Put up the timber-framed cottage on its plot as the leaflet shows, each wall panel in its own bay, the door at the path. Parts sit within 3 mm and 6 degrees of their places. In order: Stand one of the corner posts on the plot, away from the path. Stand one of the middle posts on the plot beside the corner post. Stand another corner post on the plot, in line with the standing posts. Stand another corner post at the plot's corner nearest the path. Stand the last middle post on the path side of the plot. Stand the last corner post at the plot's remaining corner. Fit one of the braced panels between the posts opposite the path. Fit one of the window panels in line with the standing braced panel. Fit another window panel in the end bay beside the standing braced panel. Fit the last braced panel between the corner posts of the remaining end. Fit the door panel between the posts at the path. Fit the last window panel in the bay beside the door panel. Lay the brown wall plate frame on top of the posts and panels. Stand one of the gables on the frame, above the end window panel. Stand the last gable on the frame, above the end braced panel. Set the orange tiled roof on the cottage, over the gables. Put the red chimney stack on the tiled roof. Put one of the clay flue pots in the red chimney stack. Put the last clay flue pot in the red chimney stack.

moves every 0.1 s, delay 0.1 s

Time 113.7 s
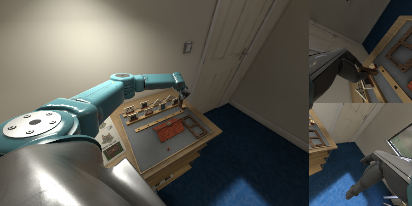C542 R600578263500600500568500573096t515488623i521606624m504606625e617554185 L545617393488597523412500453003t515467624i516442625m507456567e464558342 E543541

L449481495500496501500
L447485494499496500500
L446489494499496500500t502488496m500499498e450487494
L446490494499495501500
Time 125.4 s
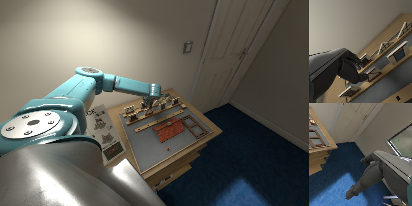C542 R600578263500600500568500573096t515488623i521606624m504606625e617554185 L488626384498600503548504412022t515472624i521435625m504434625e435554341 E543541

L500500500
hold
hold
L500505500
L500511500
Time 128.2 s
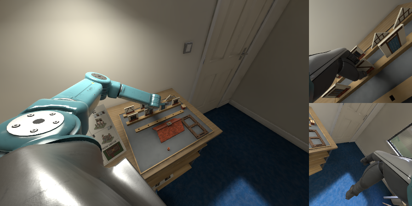C542 R600578263500600500568500573096t515488623i521606624m504606625e617554185 L488641384498600504547504412003t515464625i521446626m504446626e439559341 E543541

Lt501489496i500504497m500504498
Lt501485495i499506496m500505498
hold
L501494500i499508497m501506498
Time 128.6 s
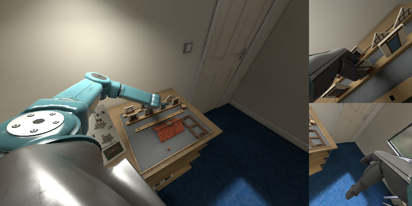C542 R600578263500600500568500573096t515488623i521606624m504606625e617554185 L488641384498600503547504412002t515463624i521446625m504446625e439559341 E543541

L500487500
L500480500
L500476500
L501478500
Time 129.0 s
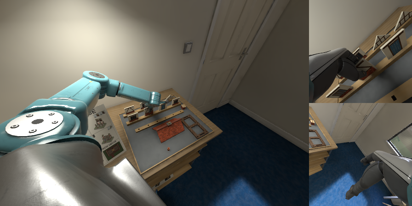C542 R600578263500600500568500573096t515488623i521606624m504606625e617554185 L488636384498600504547504412001t515463624i521447625m504447626e438557341 E543541

L500484500
L500492500
hold
L500500500
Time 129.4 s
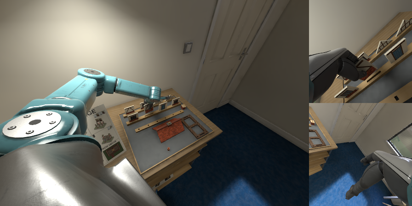C542 R600578263500600500568500573096t515488623i521606624m504606625e617554185 L488629384498600504547504412001t515463624i521447625m504447626e436555341 E543541

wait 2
L494493500
L486486499500501500500
L471480498500504500500
L457479497499506500500
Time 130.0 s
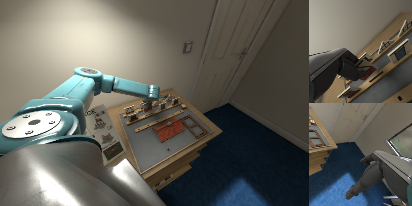C542 R600578263500600500568500573096t515488623i521606624m504606625e617554185 L485626384498600504546504411001t515463624i521447625m504447626e432553340 E543541

L448480497499506500500
L446483497499506500500
L446485497499506500500
L446486497499506500500
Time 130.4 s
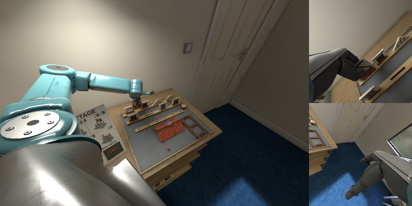C542 R600578263500600500568500573096t515488623i521606624m504606625e617554185 L465618382498600503538503408001t515463624i521447625m504447626e411547331 E543541

L446487497499506500500i500507498m500506497
L445488497500506500500e464490459
L445489497500505500500e469490458
L445490496499504500500e475490460
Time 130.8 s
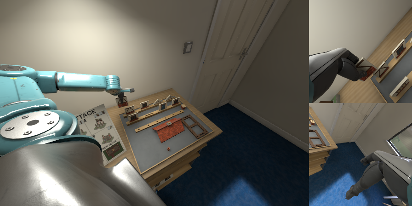C542 R600578263500600500568500573096t515488623i521606624m504606625e617554185 L442612381498600502530503404001t516463624i521446625m504447626e394541314 E543541

L445490496499504500500
L445490496500504500500
L445490495500503501500
L445491494500503501500
